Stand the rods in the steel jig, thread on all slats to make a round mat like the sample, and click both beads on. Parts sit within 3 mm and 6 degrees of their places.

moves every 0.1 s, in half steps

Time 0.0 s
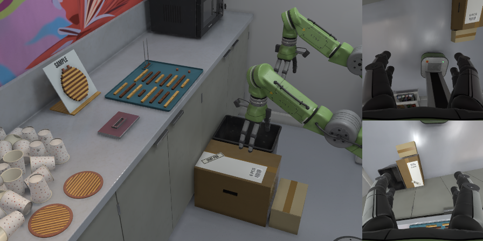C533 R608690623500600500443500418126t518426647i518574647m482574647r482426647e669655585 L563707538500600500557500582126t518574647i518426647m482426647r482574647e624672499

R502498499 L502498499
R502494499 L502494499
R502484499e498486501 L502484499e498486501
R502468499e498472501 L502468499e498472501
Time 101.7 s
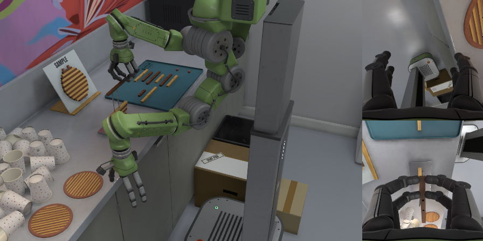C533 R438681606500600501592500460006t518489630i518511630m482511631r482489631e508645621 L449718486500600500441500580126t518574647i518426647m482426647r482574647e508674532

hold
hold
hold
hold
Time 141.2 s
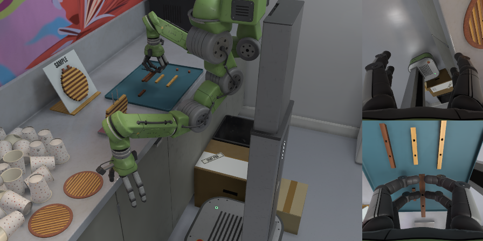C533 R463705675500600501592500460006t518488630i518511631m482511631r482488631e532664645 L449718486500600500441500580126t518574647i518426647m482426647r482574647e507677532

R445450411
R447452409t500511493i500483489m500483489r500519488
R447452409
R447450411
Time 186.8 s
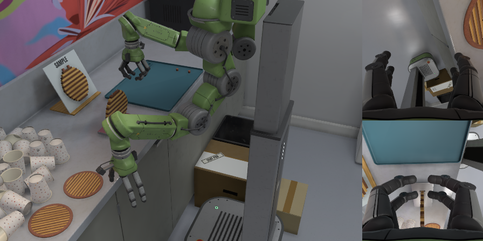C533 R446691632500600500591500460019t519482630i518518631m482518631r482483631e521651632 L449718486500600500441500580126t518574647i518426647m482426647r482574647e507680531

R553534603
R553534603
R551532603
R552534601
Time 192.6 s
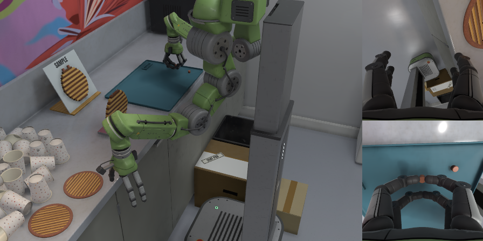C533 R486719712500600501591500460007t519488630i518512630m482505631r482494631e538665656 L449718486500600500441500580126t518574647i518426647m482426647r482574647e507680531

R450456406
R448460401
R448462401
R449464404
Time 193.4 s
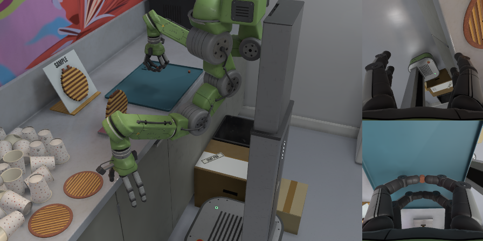C533 R464703672500600501591500460007t519488630i518512630m482505631r482494631e533660644 L449718486500600500441500580126t518574647i518426647m482426647r482574647e507680531

R450462402
R449460404
R449462404
R449462404
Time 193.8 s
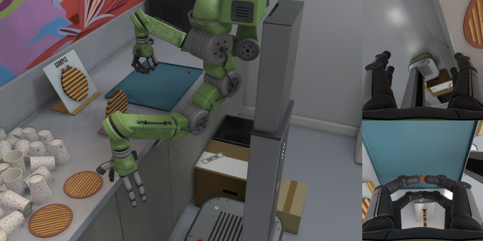C533 R453695652501600501591500460007t519488630i518512630m482505631r482494631e525656639 L449718486500600500441500580126t518574647i518426647m482426647r482574647e507680531

R449462404
R449460404e450460468
R451462404e451454466
R451460404
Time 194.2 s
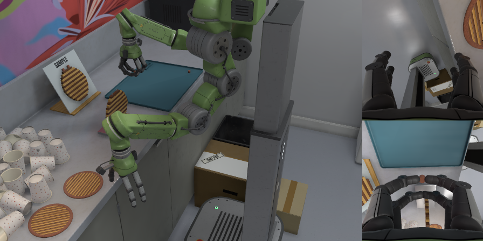C533 R441688632501600501591500460007t519488630i518512630m482505631r482494631e515648632 L449718486500600500441500580126t518574647i518426647m482426647r482574647e507679531

R458466402
R466470402
R483480415
R501488434
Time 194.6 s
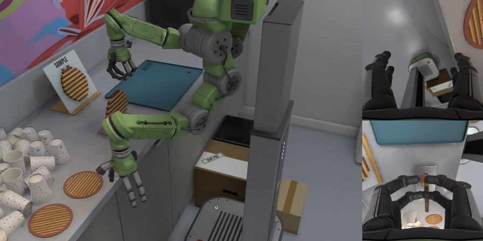C533 R434682612501600501591500460007t519488630i518512630m482505631r482494631e506643623 L449718486500600500441500580126t518574647i518426647m482426647r482574647e507679531

R507496465
hold
hold
hold
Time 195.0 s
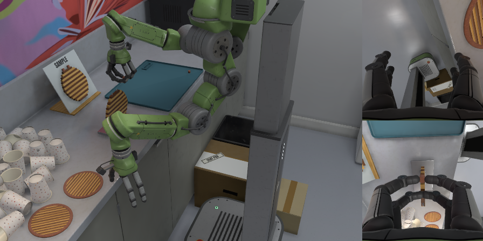C533 R434681607500600501591500460007t519488630i518512630m482505631r482494631e506643621 L449718486500600500441500580126t518574647i518426647m482426647r482574647e507679531

hold
hold
hold
R506496502
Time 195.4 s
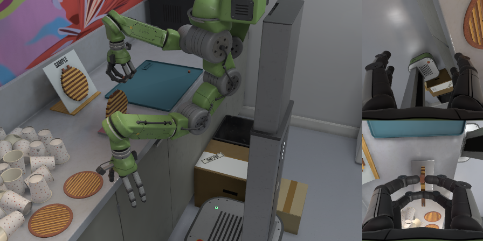C533 R434681607500600500591500460007t519488630i518512630m482505631r482494631e506643621 L449718486500600500441500580126t518574647i518426647m482426647r482574647e507679531

hold
hold
hold
hold
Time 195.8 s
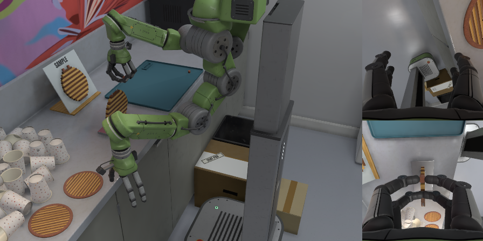C533 R435681607500600500591500460007t519488630i518512630m482505631r482494631e506643622 L449718486500600500441500580126t518574647i518426647m482426647r482574647e507679531

R486500465e484480483 Le498502499
R472500433
R468498419
R471498428
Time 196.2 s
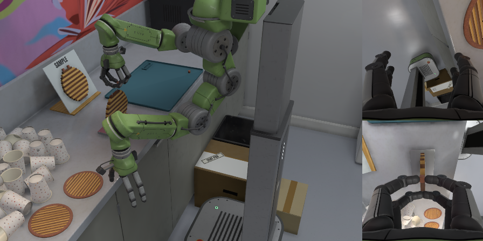C533 R429682595501600501591500460007t519488630i518512630m482505631r482494631e501639616 L449718486500600500441500580126t518574647i518426647m482426647r482574647e507680531

R479496441
R483498454
R490500468
R495504478
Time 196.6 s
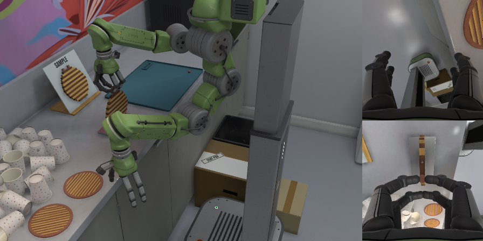C533 R425682586501600501591500460007t519488630i518512630m482505631r482494631e496638610 L449718486500600500441500580126t518574647i518426647m482426647r482574647e507680531

R499506487
R500506494
R501510498
R502512499
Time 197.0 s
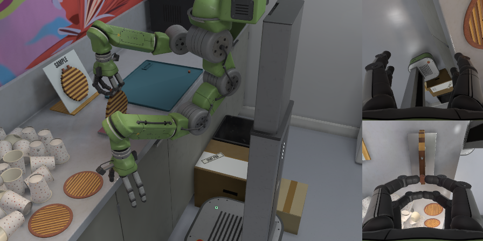C533 R424684584500600501592500460007t519488630i518512630m482505631r482494631e495638609 L449718486500600500441500580126t518574647i518426647m482426647r482574647e507680531

R504512501
R503508503
R503504503
R504500501
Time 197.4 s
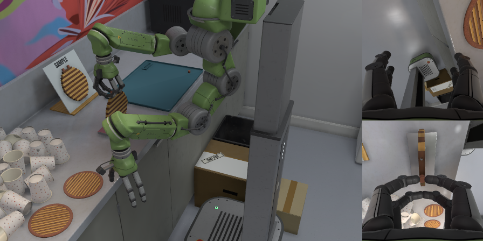C533 R424686585500600501591500460007t519488630i518512630m482505631r482494631e495640609 L449718486500600500441500580126t518574647i518426647m482426647r482574647e507680531

hold
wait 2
R503484503
R506472508
R514476526
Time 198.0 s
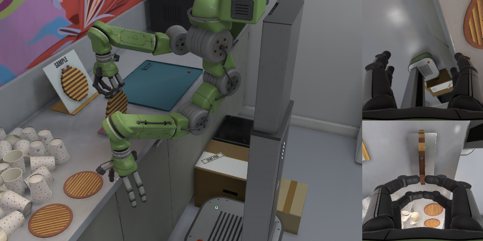C533 R424683585500600500592500460007t519488630i518512630m482505631r482494631e496639610 L449718486500600500441500580126t518574647i518426647m482426647r482574647e507680531

R525490546
R530498560
R529498562
R529500562
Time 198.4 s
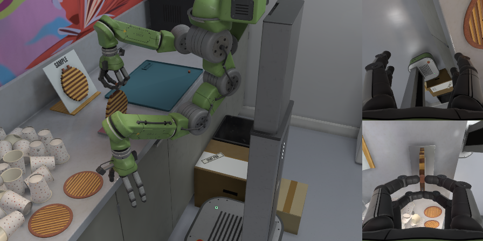C533 R429682595500600500591500460007t519488630i518512630m482505631r482494631e501641616 L449718486500600500441500580126t518574647i518426647m482426647r482574647e507680531

R528498559
R525498554
R523498545
R515500529
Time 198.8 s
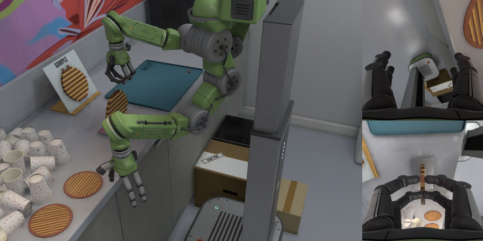C533 R434682606500600500591500460007t519488630i518512630m482505631r482494631e507642621 L449718486500600500441500580126t518574647i518426647m482426647r482574647e507680531

hold
Rt499507496i501489494
Ri501489494
R502500494i501489494
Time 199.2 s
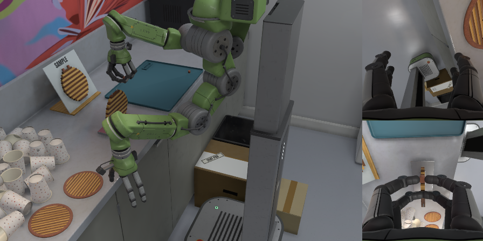C533 R435682608500600500592500460007t518488630i518512630m482505631r482494631e507642622 L449718486500600500441500580126t518574647i518426647m482426647r482574647e507680531

R488498466i501489494
R474498433
R467496421
R470498426
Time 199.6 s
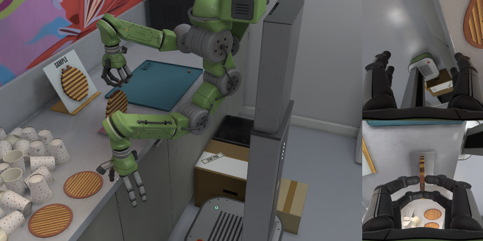C533 R430682597501600501591500460007t518488630i518512630m482505631r482494631e501640616 L449718486500600500441500580126t518574647i518426647m482426647r482574647e507680531

R476498442
R483498454
R490498468
R495500478
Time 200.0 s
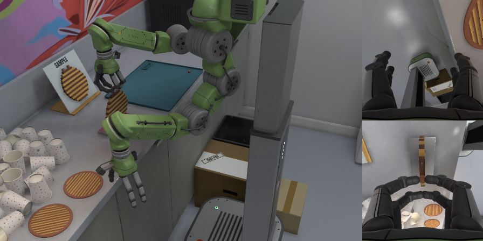C533 R425682586501600501591500460007t518488630i518512630m482505631r482494631e496638610 L449718486500600500441500580126t518574647i518426647m482426647r482574647e507680531

R497504487
R500506494
R501510498
R502512501
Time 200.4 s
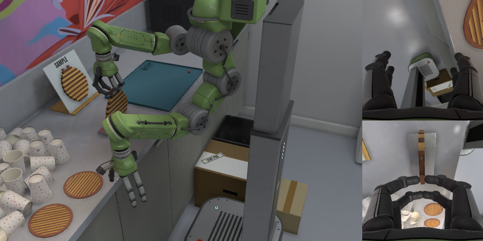C533 R424683584500600501591500460007t518488630i518512630m482505631r482494631e495639609 L449718486500600500441500580126t518574647i518426647m482426647r482574647e507680531

R504512501
R506510502
hold
hold
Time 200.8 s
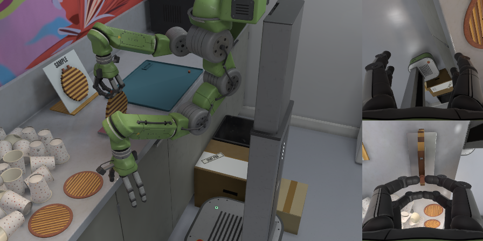C533 R425686584500600501592500460007t518488630i518512630m482505631r482494631e495641609 L449718486500600500441500580126t518574647i518426647m482426647r482574647e507680531

hold
hold
hold
R504502501
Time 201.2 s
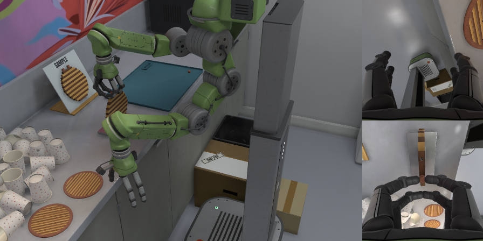C533 R424686584500600500592500460007t518488630i518512630m482505631r482494631e495641609 L449718486500600500441500580126t518574647i518426647m482426647r482574647e507680531

R504506501t500505498i500491496m500490495r500510495
Rt500502499i500497499m500496498r500504498
Rt500499500i500501500m500501500r500499500
hold
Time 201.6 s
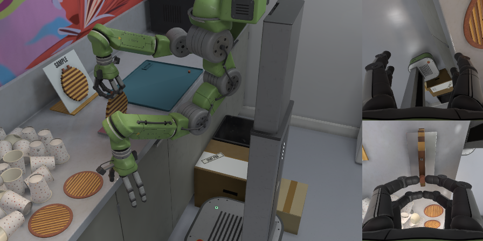C533 R425686584500600501591500460009t518487630i518513630m482506631r482493631e495641609 L449718486500600500441500580126t518574647i518426647m482426647r482574647e507680531

Rt500498500i500502500m500502500r500498500
Rt500497500i500502500m500502500r500498500
Rt500494501i500506500m500507500r500493500
Rt500494500i500507500m500510499r500490499
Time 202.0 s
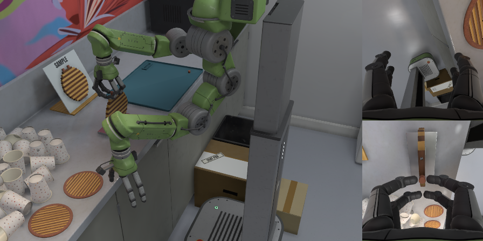C533 R424687584500600500591500460018t518483631i518516630m482510631r482489631e495642609 L449718486500600500441500580126t518574647i518426647m482426647r482574647e507680531

Rt500497500i500504500
Rt500501500i500501500
Ri500499500r500498500
hold
Ri500499500
